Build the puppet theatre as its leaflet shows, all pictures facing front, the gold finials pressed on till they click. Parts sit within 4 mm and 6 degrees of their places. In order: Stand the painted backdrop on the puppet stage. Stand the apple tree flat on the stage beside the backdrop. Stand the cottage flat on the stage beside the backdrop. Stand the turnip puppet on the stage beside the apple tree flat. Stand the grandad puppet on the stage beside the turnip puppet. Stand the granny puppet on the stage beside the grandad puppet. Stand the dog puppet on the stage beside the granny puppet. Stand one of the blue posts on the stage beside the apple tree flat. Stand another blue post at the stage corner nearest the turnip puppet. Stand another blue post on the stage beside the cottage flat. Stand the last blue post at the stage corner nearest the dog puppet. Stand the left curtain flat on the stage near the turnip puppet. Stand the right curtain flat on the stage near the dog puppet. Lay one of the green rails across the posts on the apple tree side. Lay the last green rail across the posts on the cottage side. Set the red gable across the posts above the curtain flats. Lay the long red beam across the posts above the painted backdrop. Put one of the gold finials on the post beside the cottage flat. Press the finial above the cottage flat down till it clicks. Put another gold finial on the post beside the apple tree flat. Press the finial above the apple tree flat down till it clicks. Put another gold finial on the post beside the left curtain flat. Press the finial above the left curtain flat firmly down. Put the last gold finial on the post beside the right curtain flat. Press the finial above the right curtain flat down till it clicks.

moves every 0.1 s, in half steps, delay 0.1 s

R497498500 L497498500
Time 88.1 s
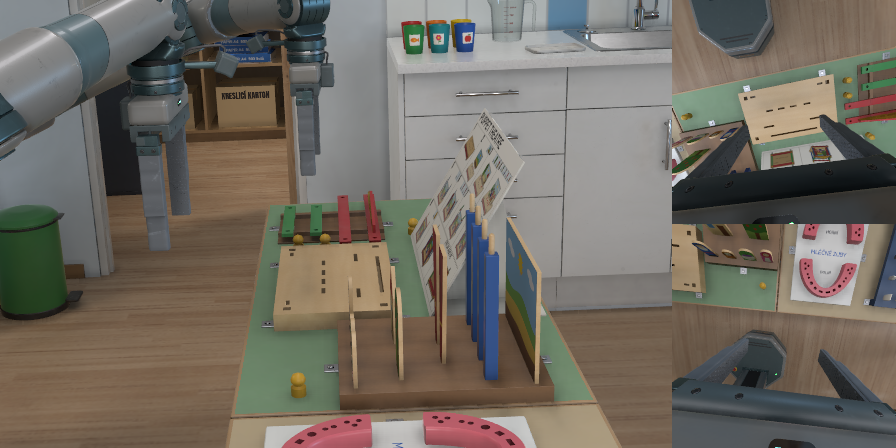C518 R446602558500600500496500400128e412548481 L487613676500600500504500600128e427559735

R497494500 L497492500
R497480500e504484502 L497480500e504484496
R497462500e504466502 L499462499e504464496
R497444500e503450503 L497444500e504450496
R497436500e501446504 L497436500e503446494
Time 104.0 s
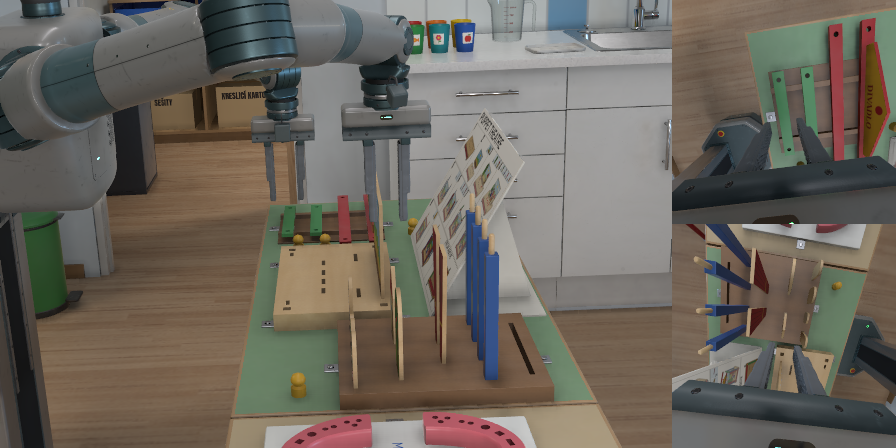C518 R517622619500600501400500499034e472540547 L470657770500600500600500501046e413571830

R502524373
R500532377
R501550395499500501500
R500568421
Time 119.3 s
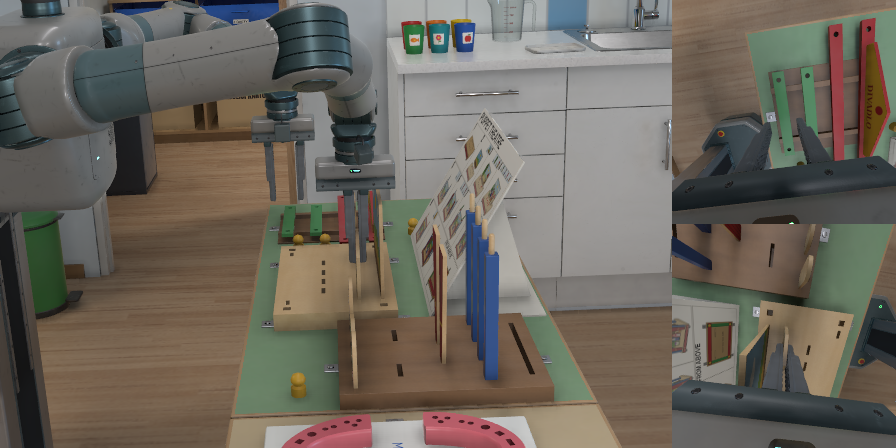C518 R505651658500600500400500499005e490550581 L470656770500600500600500501046e413571830

hold
R497498497500500500500
hold
hold
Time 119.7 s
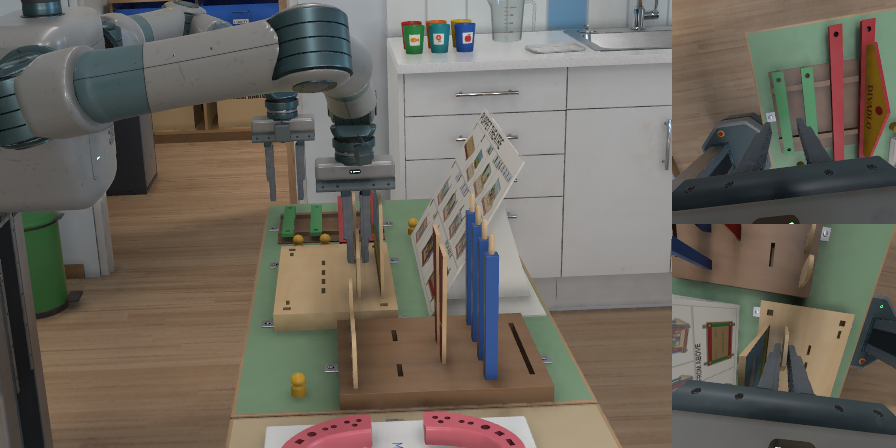C518 R505651658500600501400500499012e490550581 L470657770500600500600500501046e413571830

hold
R499472499
R499446499
R499422499
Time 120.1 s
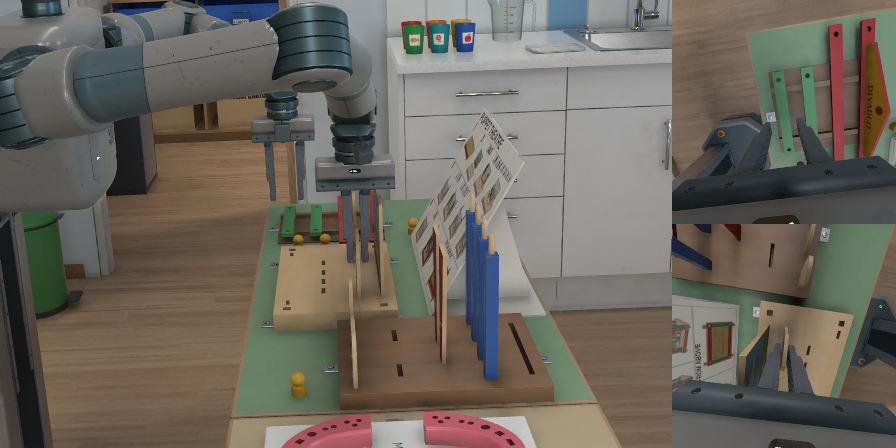C518 R505649658500600501400500499012e490547580 L470657770500600500600500501046e413571830

R497416494e485450492
R497424476
R493440452500500500505
R493468419
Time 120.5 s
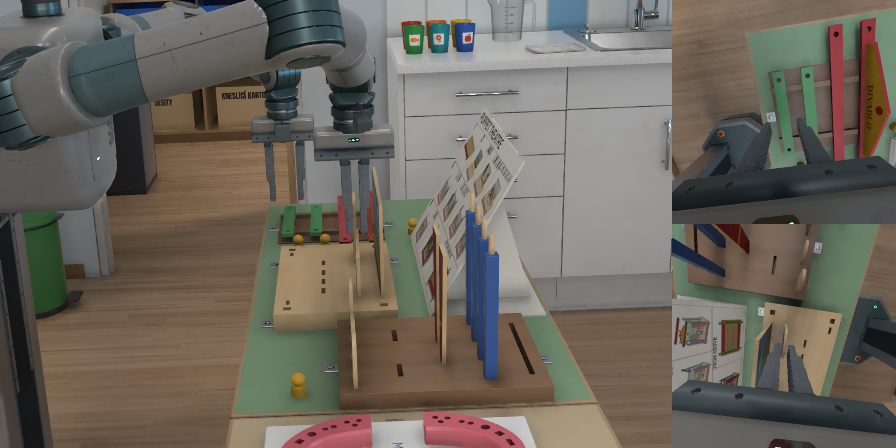C518 R505637657500600501400500499012e487541578 L470657770500600500600500501046e413571830

R492490392500500500503
R492506377e457506398
R490512375499500501503
R490516375
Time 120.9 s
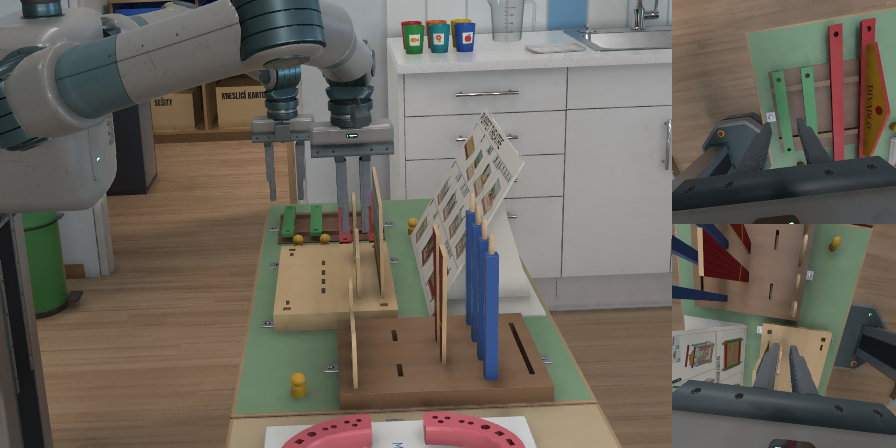C518 R504633640501600501400501499020e481539562 L470656770500600500600500501046e413571830

R492516377500500500503
R490520375e438522404
R490522375500500500503
R490526378
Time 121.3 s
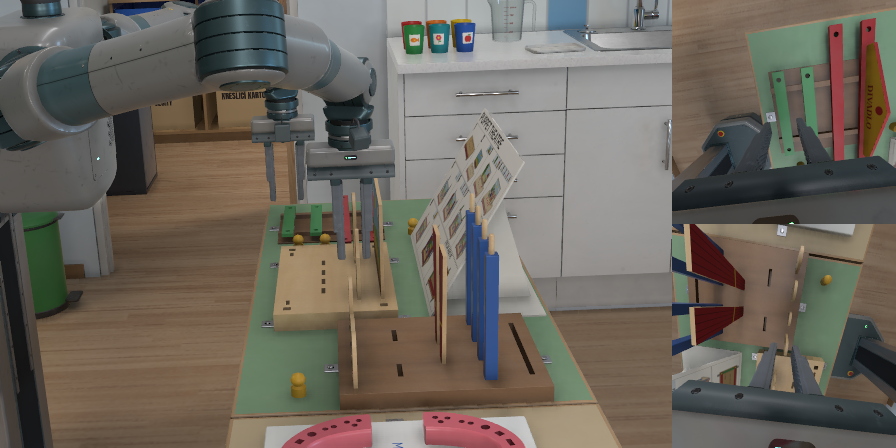C518 R503637615500600501400500499029e467543539 L470656770500600500600500501046e413571830

R490534384
R492556406
R495576433e480540472
R497592465
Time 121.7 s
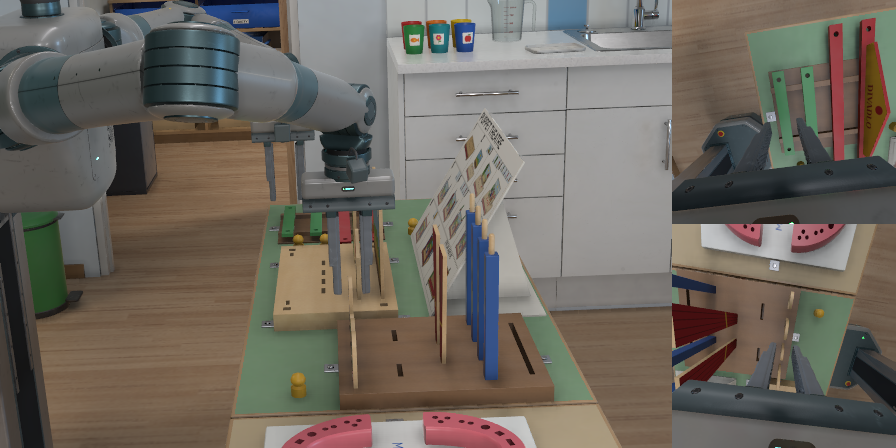C518 R501645596500600501400500499029e458551527 L470656770500600500600500501046e413571830

R499594484
R497582497
R497560500
R497534500
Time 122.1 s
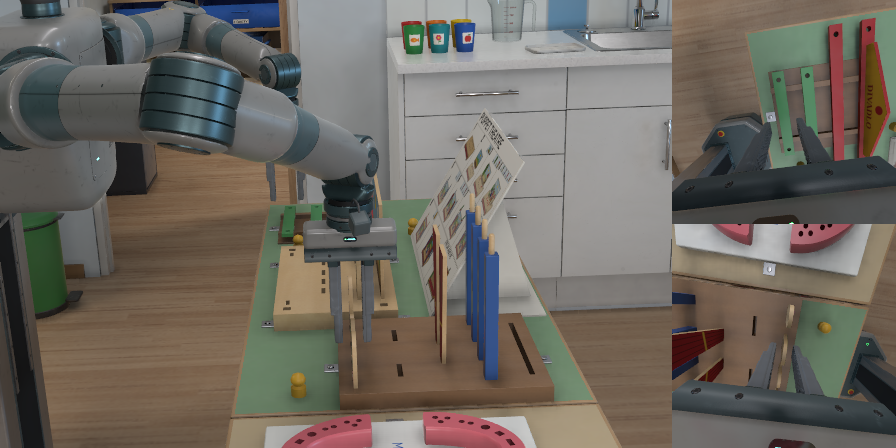C518 R501661593500600501400500499029e460558528 L470657770500600500600500501046e413571830

hold
hold
hold
R499498499500500500471
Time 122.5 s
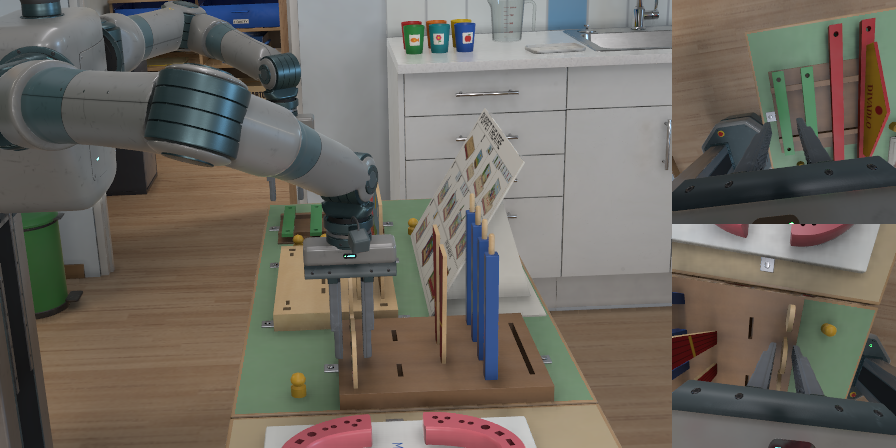C518 R501664593500600501400500499029e460559528 L470656770500600500600500501046e413571830

hold
hold
hold
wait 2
R500474500
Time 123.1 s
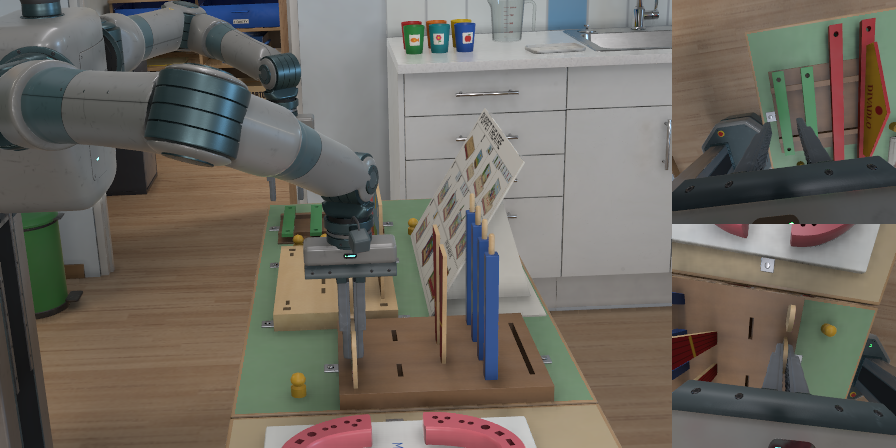C518 R501664593500600501400500499005e460559528 L470656770500600500600500501046e413571830

R499446501
R498414504e487456495
R495398513e489448500
R493392531e500442511
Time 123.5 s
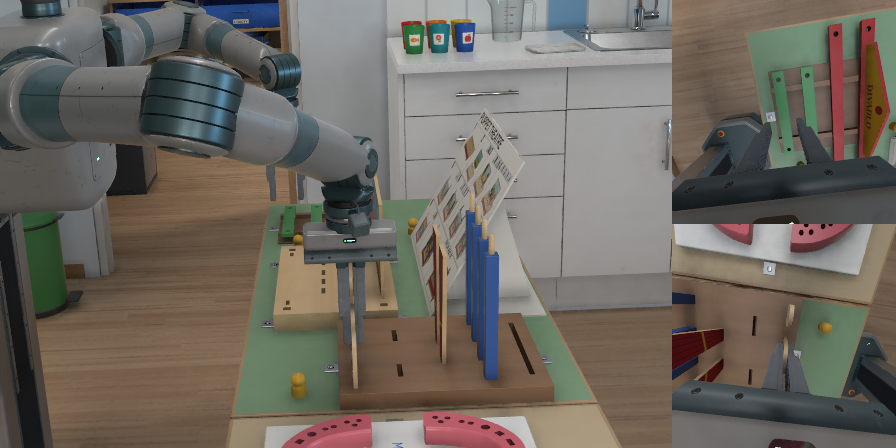C518 R502654593500600501400500499005e458553527 L470656770500600500600500501046e413571830

R490398551e515442530
R489414576
R488434596
R486458611
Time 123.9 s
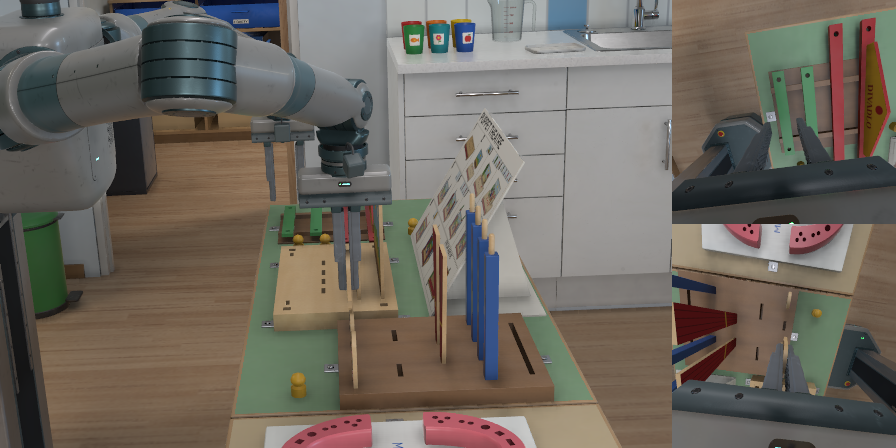C518 R500637603500600501400500499005e462543533 L470657770500600500600500501046e413571830

R486476617e566472589
R484494621e569480597
R484506621e567488601
R484514621e566498606
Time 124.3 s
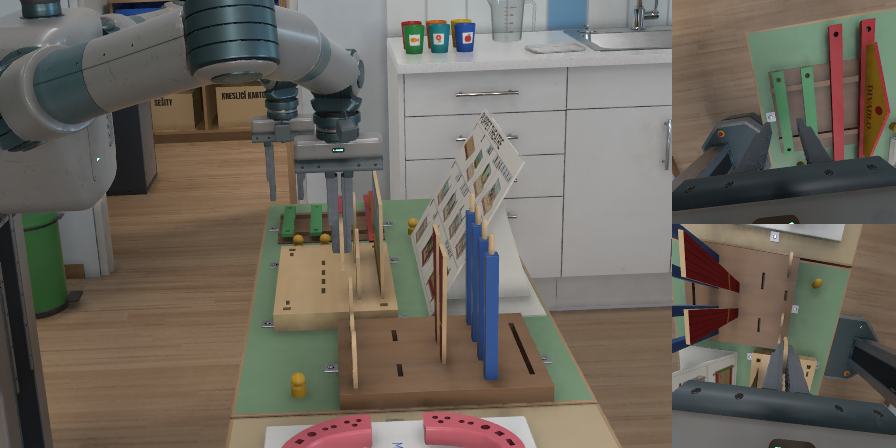C518 R498633625500600500400500499005e474538550 L470656770500600500600500501046e413571830

R484520621e561506607
R485526618e557512611
R485528618e553518615
R485528618e546516613
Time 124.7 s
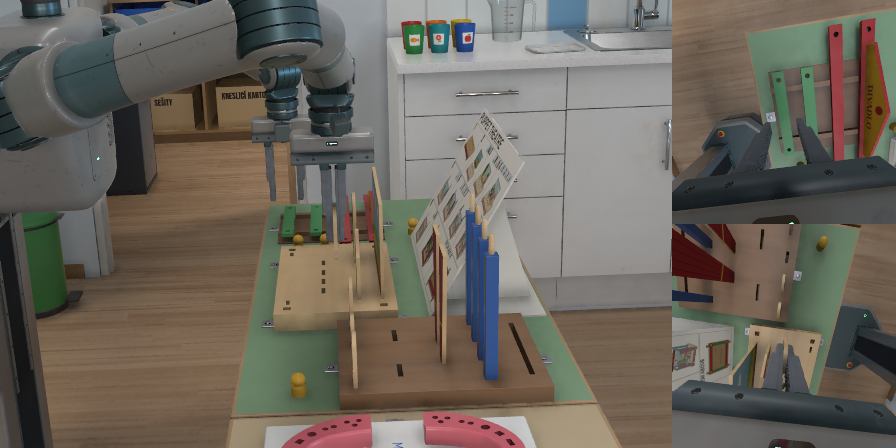C518 R496637647500600500400500499005e485539571 L470657770500600500600500501046e413571830

R483528617
R485530615
R485530615
R486532617
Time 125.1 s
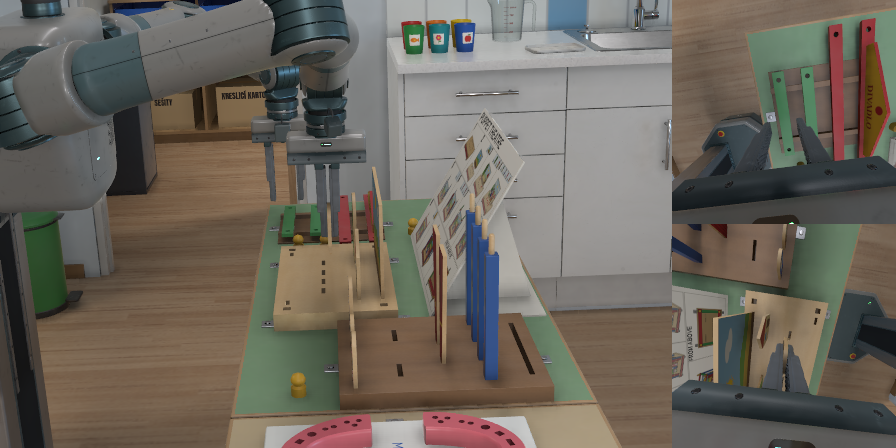C518 R493642668500600500400500499005e491543592 L470657770500600500600500501046e413571830

R485532615
R485536613e510534616
R486538603
R490540572
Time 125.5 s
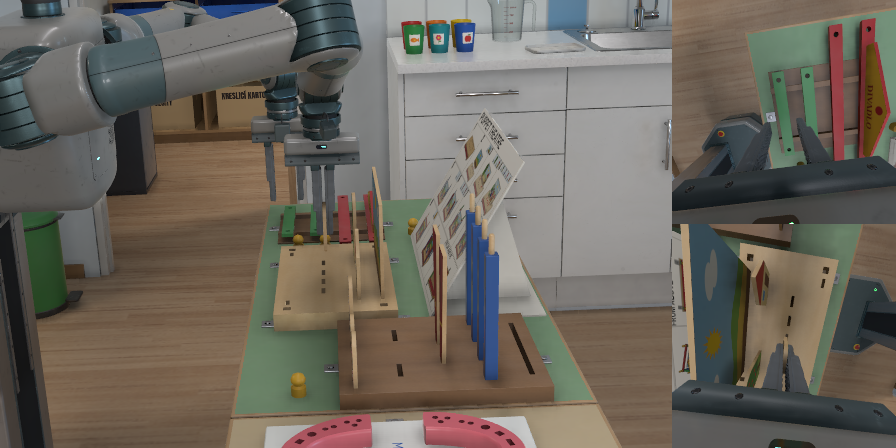C518 R491649689499600500400499499005e493549613 L470656770500600500600500501046e413571830

R493538537
R498526510
hold
hold
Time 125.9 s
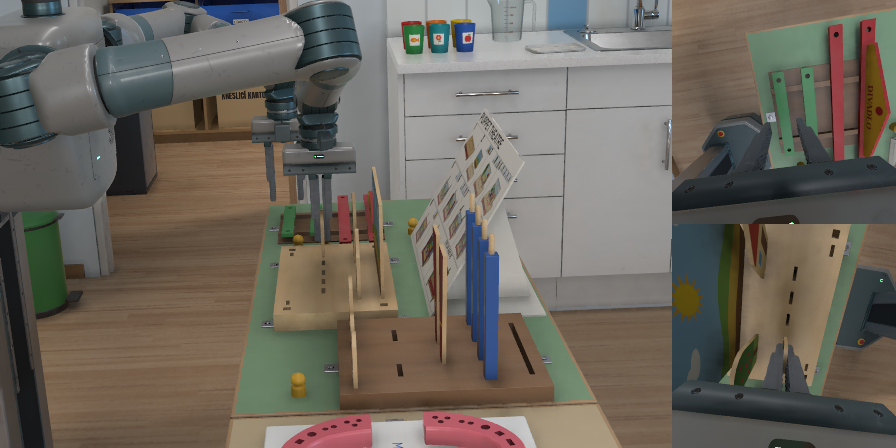C518 R490655696500600500400500499005e493553618 L470657770500600500600500501046e413571830

hold
hold
R497508500
R496518498
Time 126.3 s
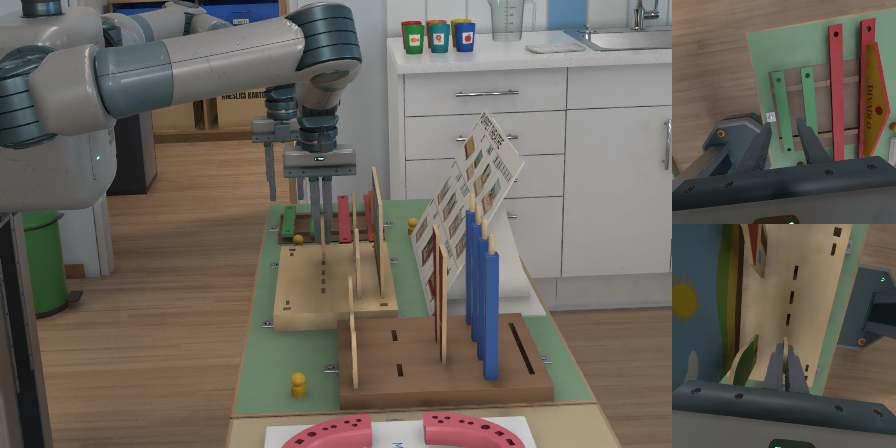C518 R490655696500600501400500499005e493554618 L470657770500600500600500501046e413571830

R496524498
R497524497
R499524499
R499524499
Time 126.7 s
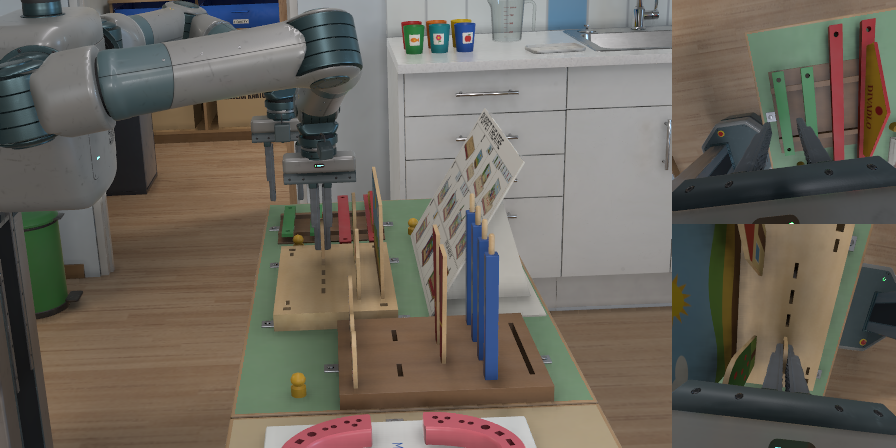C518 R490660696500600501400500499005e494557619 L470656770500600500600500501046e413571830

R499514499
hold
R499500499
hold
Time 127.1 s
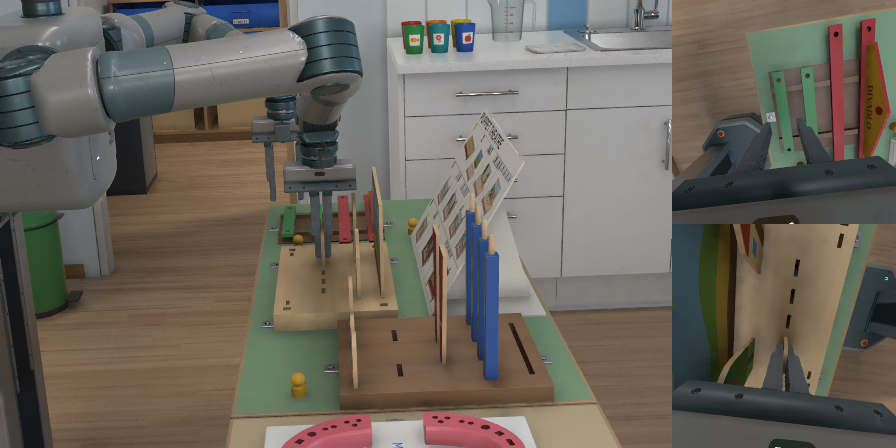C518 R490662696500600501400500499005e494558619 L470657770500600500600500501046e413571830

hold
R499498499500500500510
R499498499500500500507
hold
hold
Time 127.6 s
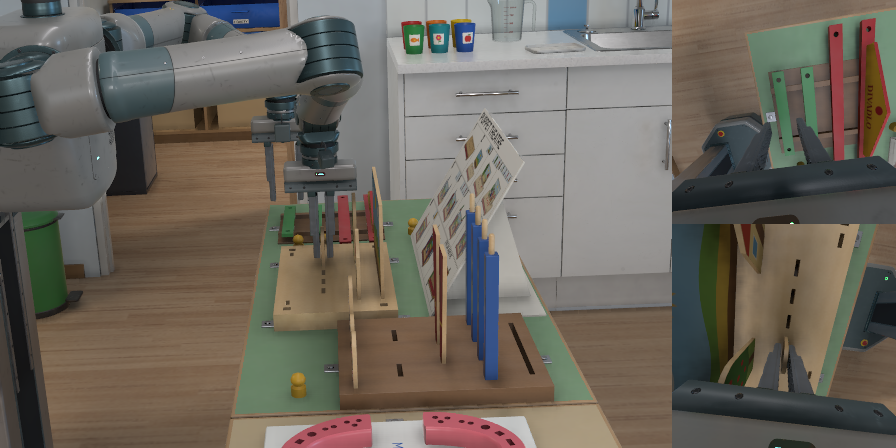C518 R490662696500600500400500499012e494558619 L470657770500600500600500501046e413571830

hold
hold
hold
R499472499
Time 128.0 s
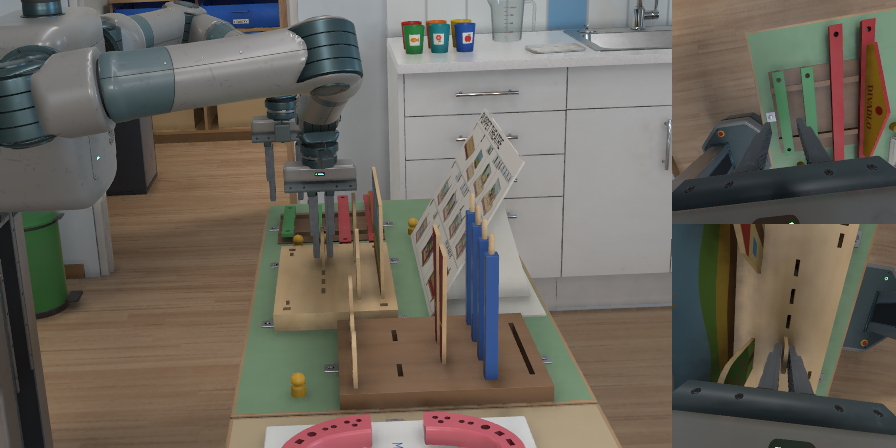C518 R490662696500600500400500499012e494558619 L470657770500600500600500501046e413571830

R499446499
R499422499
R497414494e492444488
R499410484
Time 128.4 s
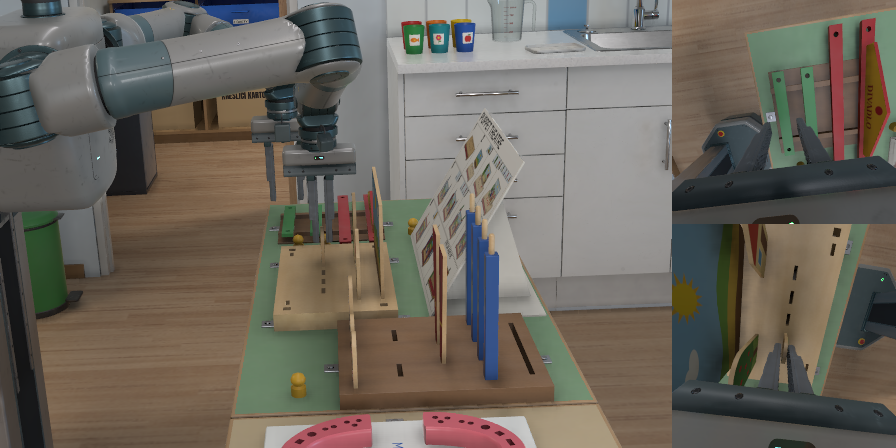C518 R490651696500600501400500499012e493551617 L470657770500600500600500501046e413571830

R501412466500500500504
R508424435
R513442406500500500503
R517458386
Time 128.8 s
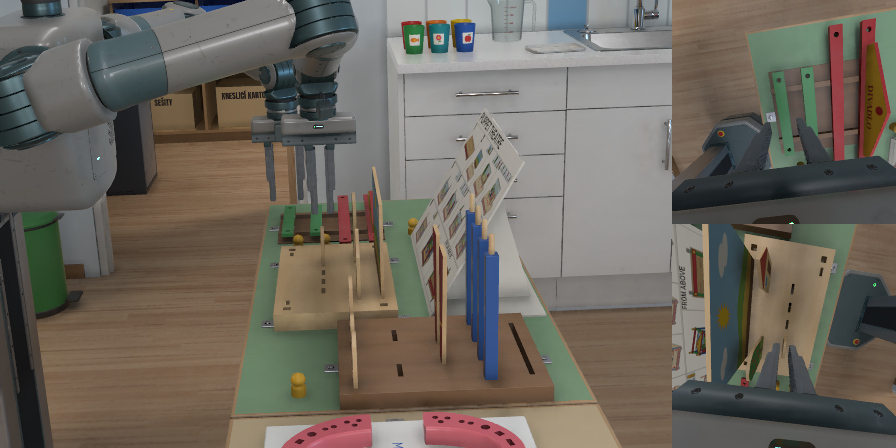C518 R491637687500600501400500499018e492541605 L470657770500600500600500501046e413571830

R517470377500502500503e484478386
R517478377e480484388
R516482376499500501503e474488387
R516488376
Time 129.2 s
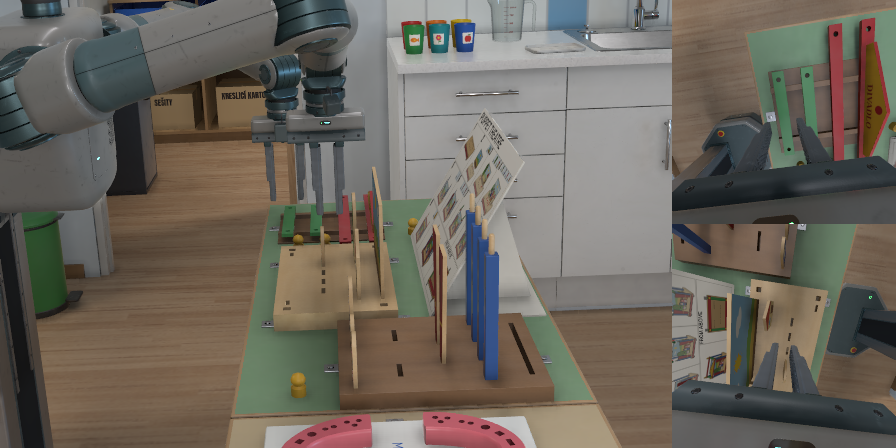C518 R495633665500600501400500500024e488538584 L470656770500600500600500501046e413571830

R519490373497500500503
R519494373
R517502375499500499503e457508392
R517516377
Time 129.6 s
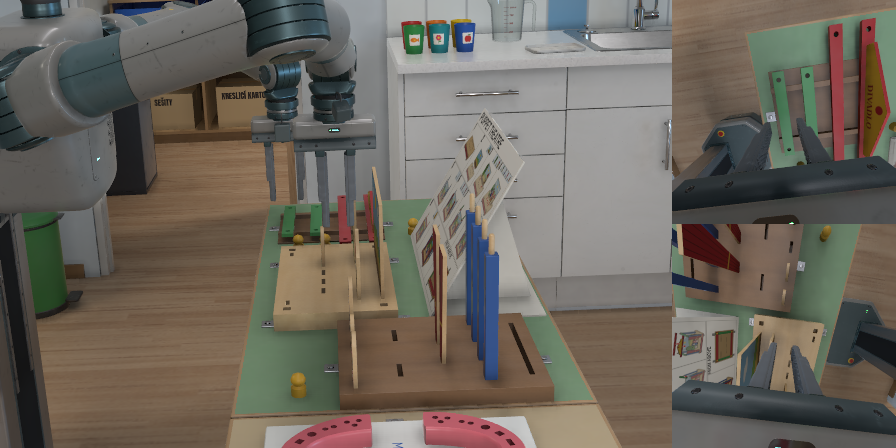C518 R498632643500600501400500500030e481539563 L470656770500600500600500501046e413571830

R515532385
R512558413
R508584444
R502600473e512556495
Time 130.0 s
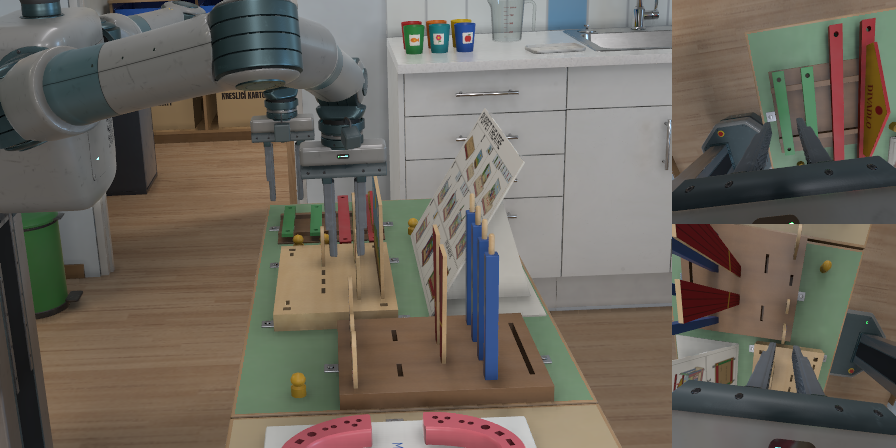C518 R501641626500600501400500499030e476546549 L470656770500600500600500501046e413571830

R500600489
R497582497
R497562500
R497534500
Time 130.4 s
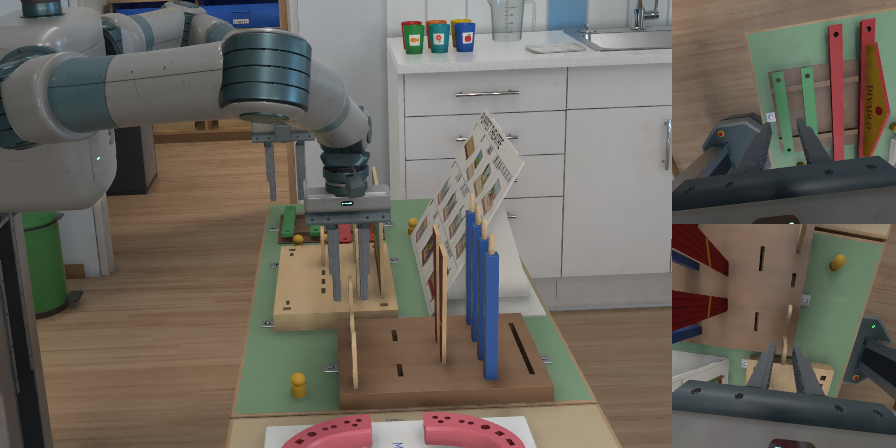C518 R501656625500600500400500499030e478553550 L470657770500600500600500501046e413571830

R499514499
R499502499
hold
hold
R499498499500500500470
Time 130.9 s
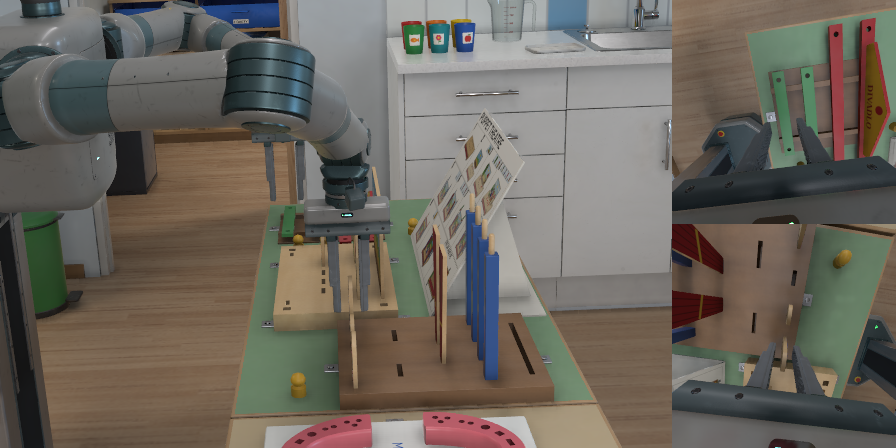C518 R501659625500600500400500499030e479556551 L470657770500600500600500501046e413571830

hold
hold
hold
hold
hold
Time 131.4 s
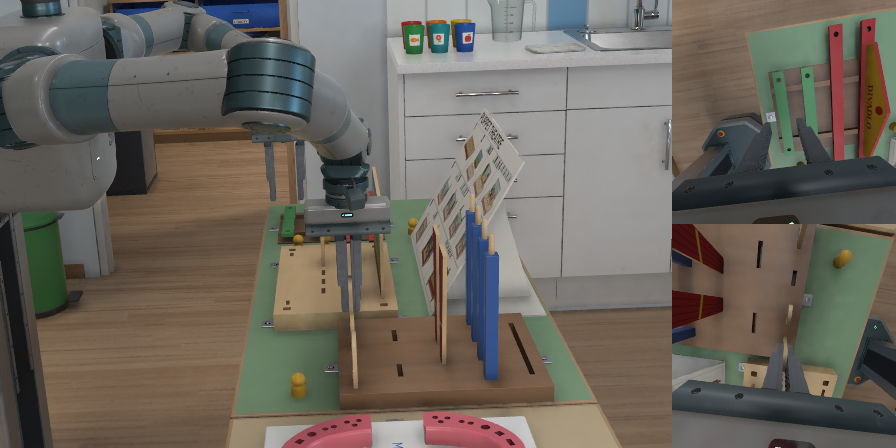C518 R501659625500600500400500499005e479556551 L470657770500600500600500501046e413571830

R499474499
R497448503
R492428521e498456510
R487424545e510452534
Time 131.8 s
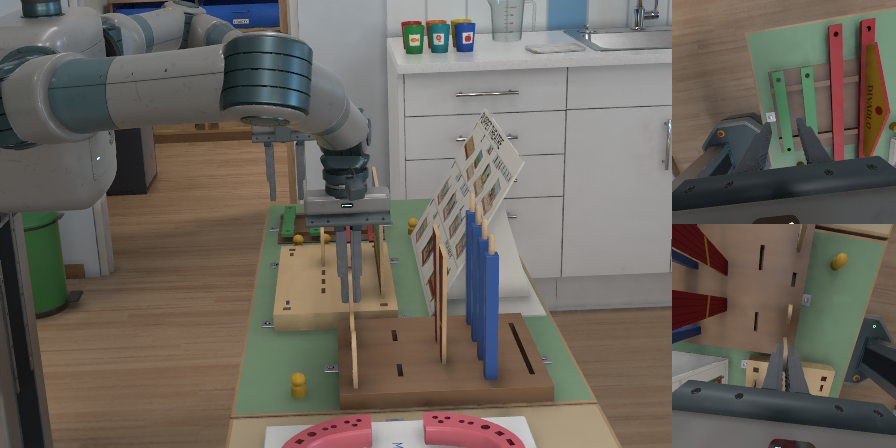C518 R501652626501600500400501499005e478552551 L470656770500600500600500501046e413571830

R483440576e526460560
R480460598e538474582
R478480614e545486598
R476490618e544494609
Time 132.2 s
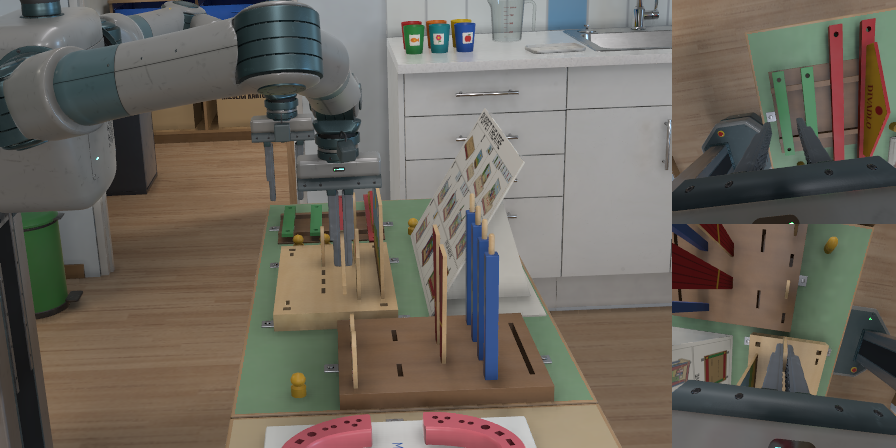C518 R498644642500600500400500499005e484546564 L470657770500600500600500501046e413571830

R476498618e540500610
R475500617e536506612
R475504617e530508614
R475506617e526512616
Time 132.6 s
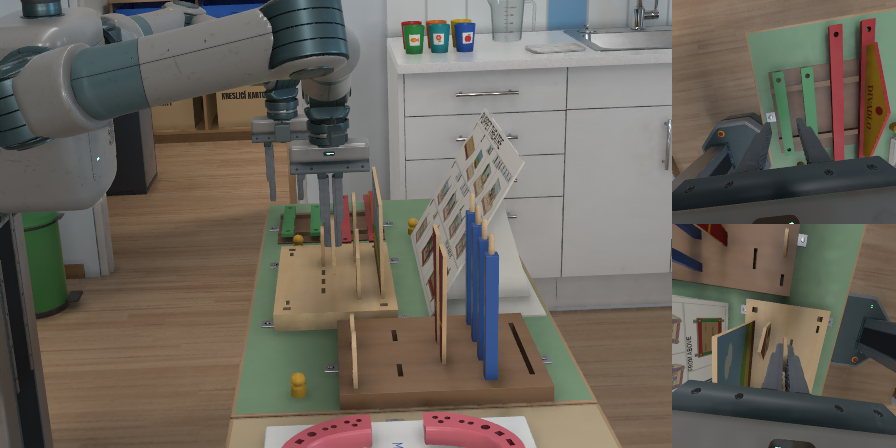C518 R494644661500600499400500499005e489545579 L470656770500600500600500501046e413571830

R475512614e520516612
R478516603e515520604
R483526570e510526573
R490532536e507528540
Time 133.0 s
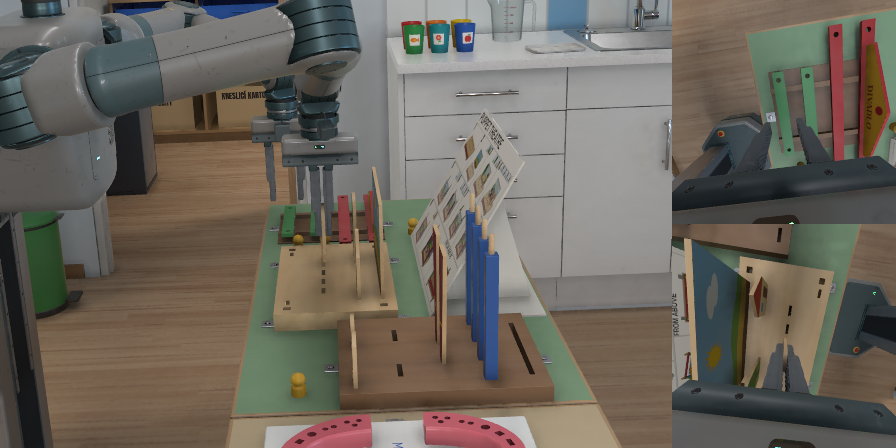C518 R490647682500600499400500499005e493548603 L470657770500600500600500501046e413571830

R494526511e504520516
hold
hold
R499498499
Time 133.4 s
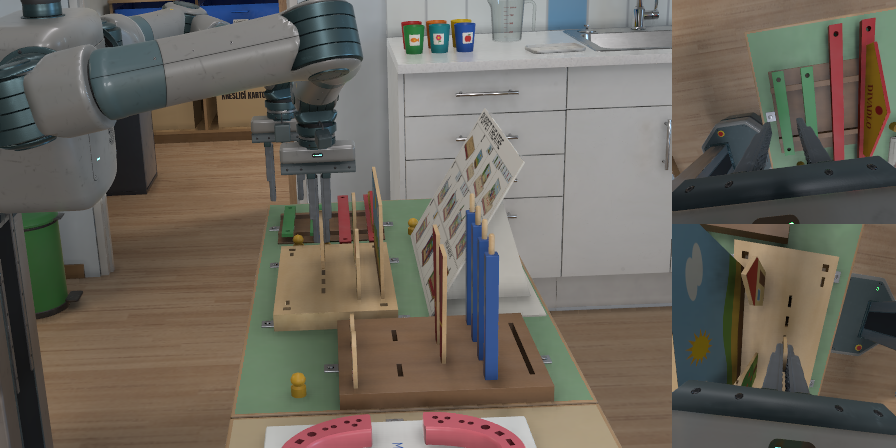C518 R490651684500600500400500499005e494550605 L470656770500600500600500501046e413571830

hold
hold
R499508499
R499518499
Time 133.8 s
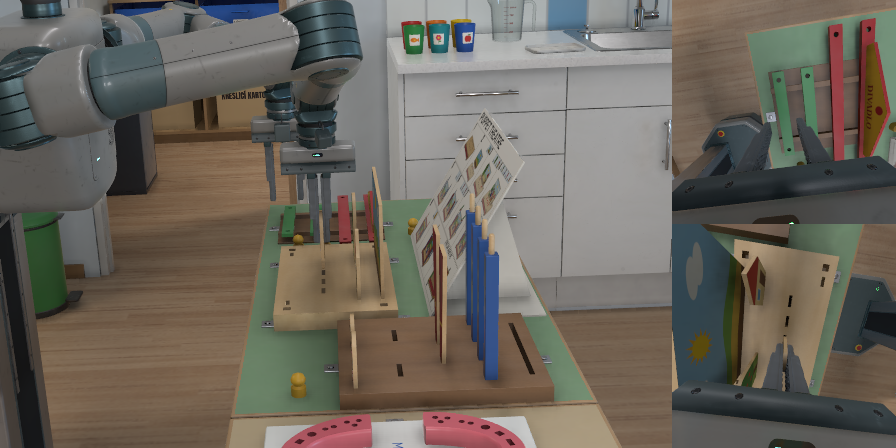C518 R490651684500600500400500499005e494550605 L470657770500600500600500501046e413571830

R499524499
R499526499
R497524497
R497522497
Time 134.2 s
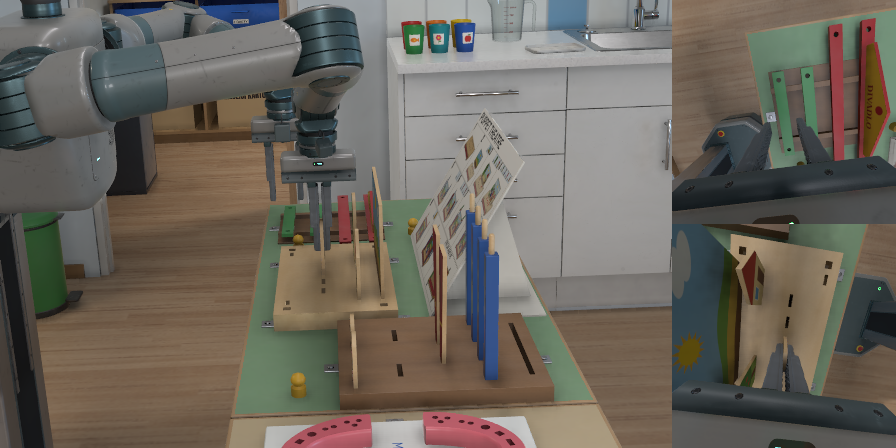C518 R490656684500600500400500499005e494554606 L470657770500600500600500501046e413571830

R499514499
hold
hold
hold
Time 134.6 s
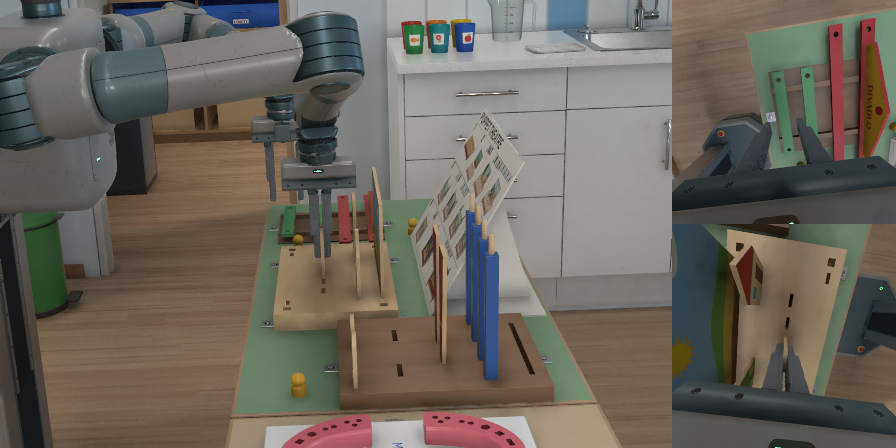C518 R490658684500600500400500499005e494555606 L470657770500600500600500501046e413571830

R499498499500500500510
R497498497500500500507
hold
hold
R499498499
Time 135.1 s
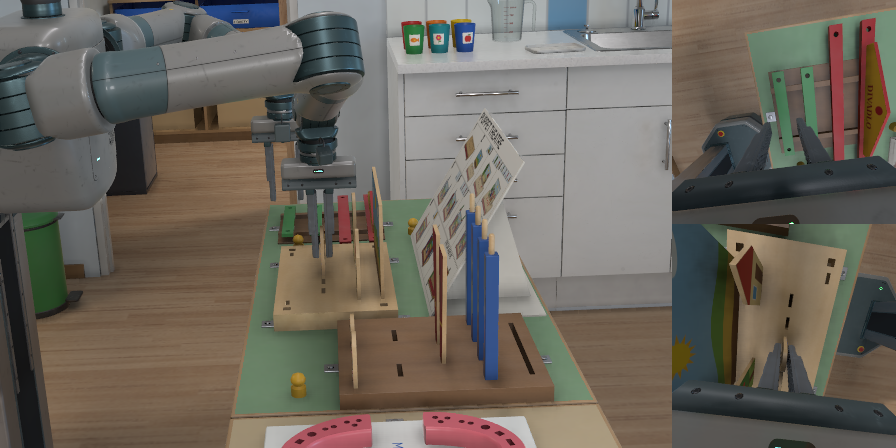C518 R490658684500600500400500499012e494555606 L470657770500600500600500501046e413571830

hold
hold
hold
R499472499
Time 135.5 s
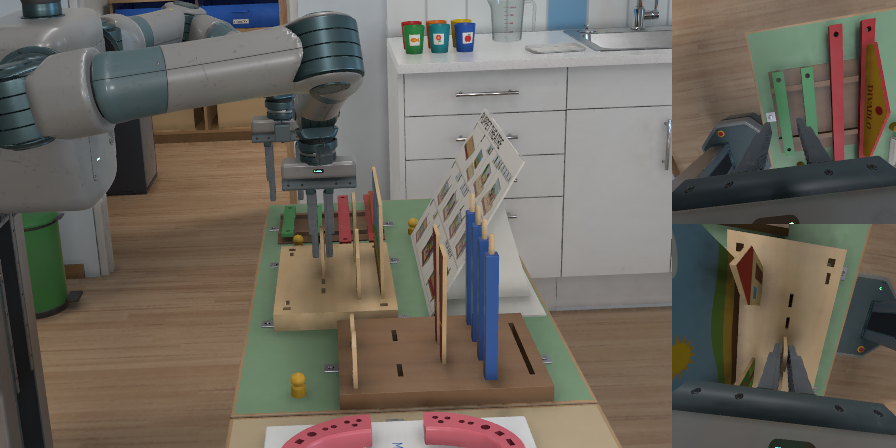C518 R490658684500600500400500499012e494555606 L470657770500600500600500501046e413571830

R499444499
R499420499
R499414493
R501424469
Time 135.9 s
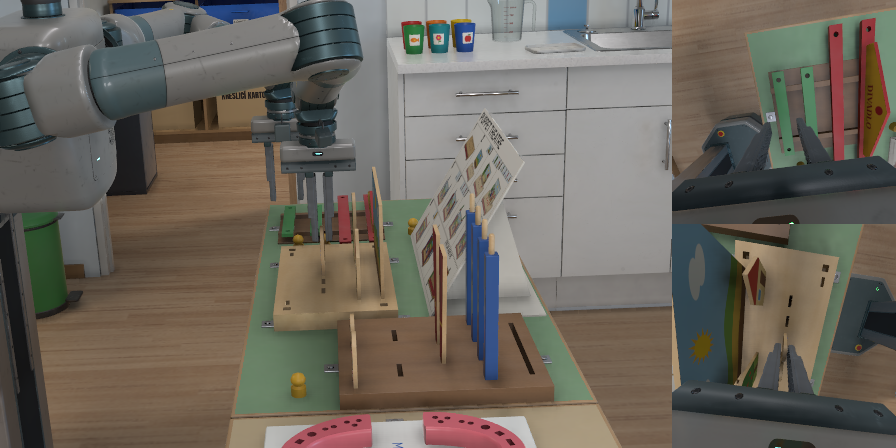C518 R490646684500600500400500499012e493548604 L470657770500600500600500501046e413571830

R504442439500500500503e488462437
R506466407e485472410
R510482384e481484392
R513494373e476496380
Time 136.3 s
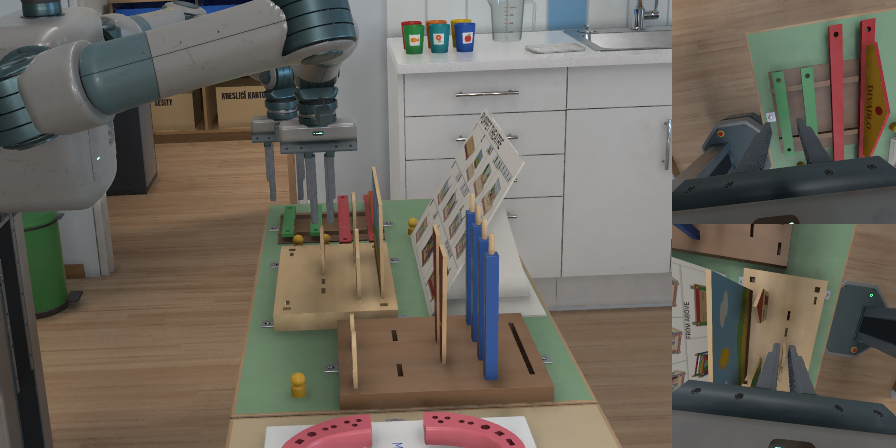C518 R491639670501600500400501499015e490542589 L470657770500600500600500501046e413571830

R513498370500500500504e469500376
R510502370e463502381
R510500370499500501500
R510502370
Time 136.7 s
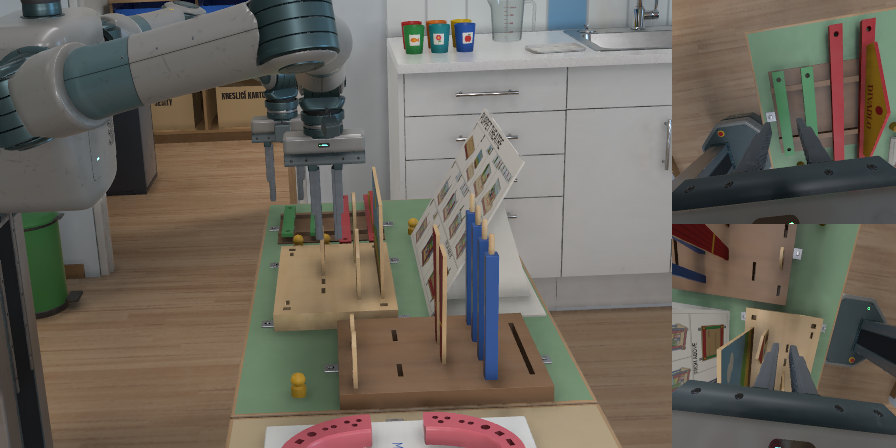C518 R494639647500600501400500499019e484542567 L470656770500600500600500501046e413571830

R513502370499500501504
R513504370
R512504369e434514394
R510504370e430512401
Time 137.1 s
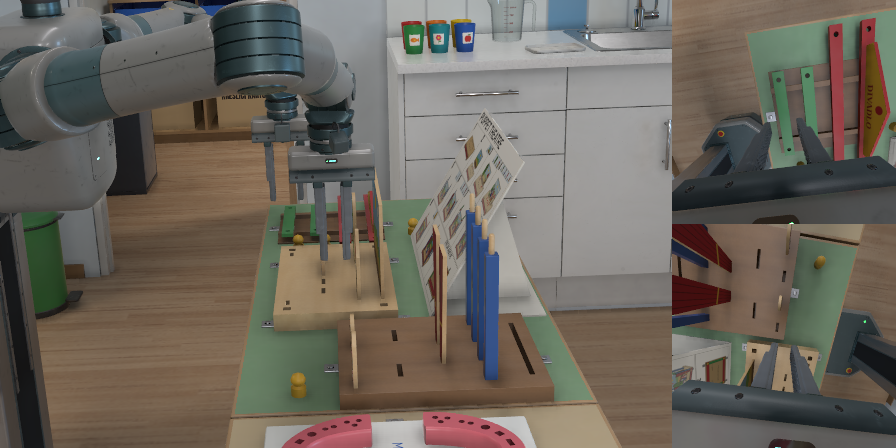C518 R497639623500600501400500499023e473545546 L470657770500600500600500501046e413571830

R512504372500500500504e427512407
R512504372
R513506370
R512508369
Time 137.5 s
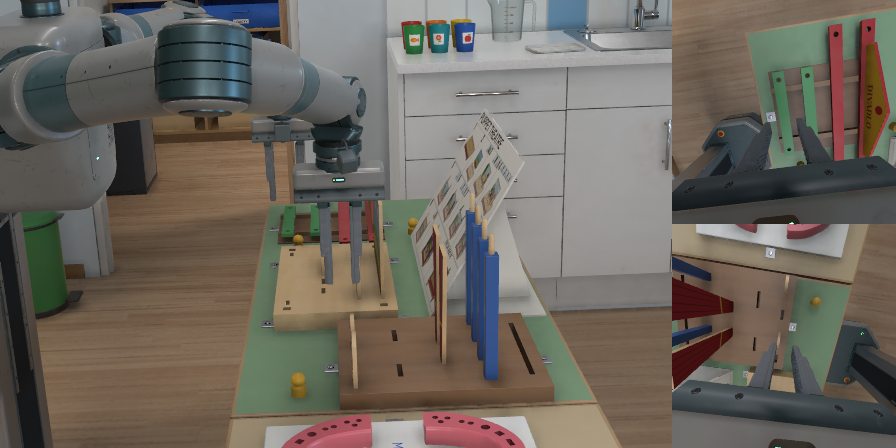C518 R499640600500600501400500499027e459548529 L470656770500600500600500501046e413571830

R511514374499500499503e429522438
R510528390
R506548412
R505572446
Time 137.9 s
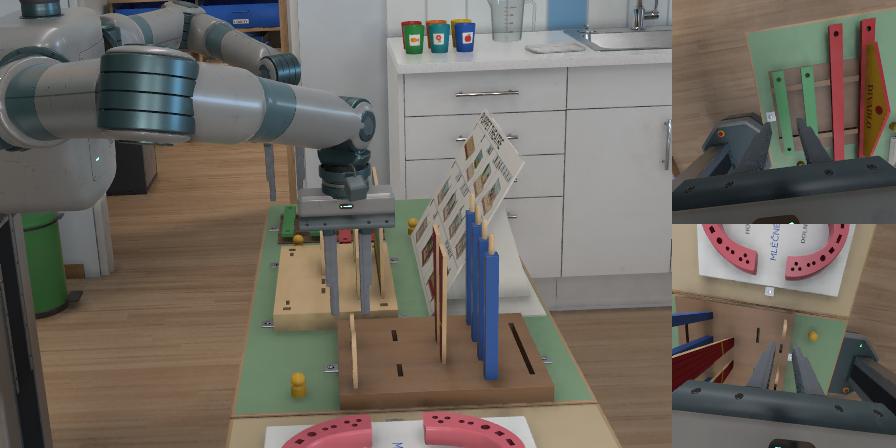C518 R501645580500600501400500499030e447553518 L470656770500600500600500501046e413571830

R502588476
R500582494
R499564501
R497536500
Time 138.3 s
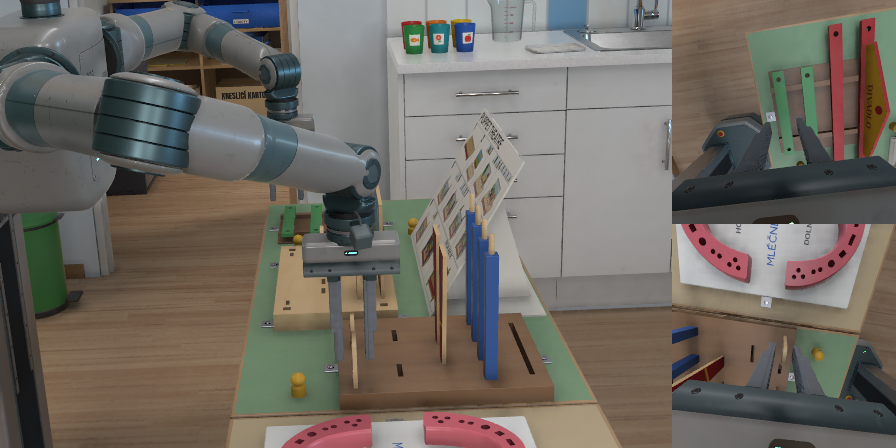C518 R502660577500600501400500499030e449560518 L470656770500600500600500501046e413571830

hold
R497502500
hold
hold
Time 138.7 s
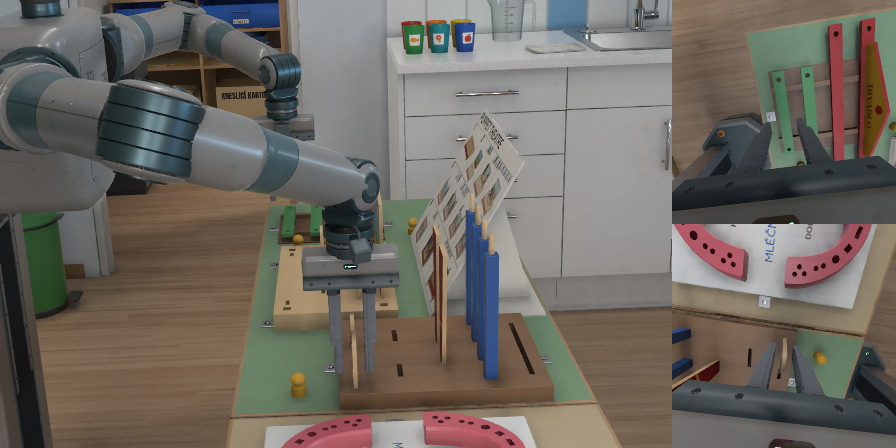C518 R501662577500600501400500499030e449561518 L470656770500600500600500501046e413571830

hold
R500498500500500500470
hold
hold
R497498500
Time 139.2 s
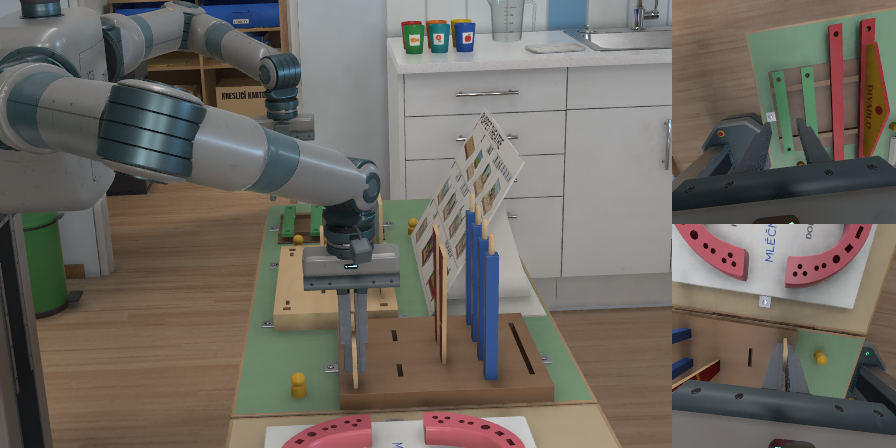C518 R502662577500600501400500499005e449561519 L470656770500600500600500501046e413571830

Re504494504
hold
hold
hold
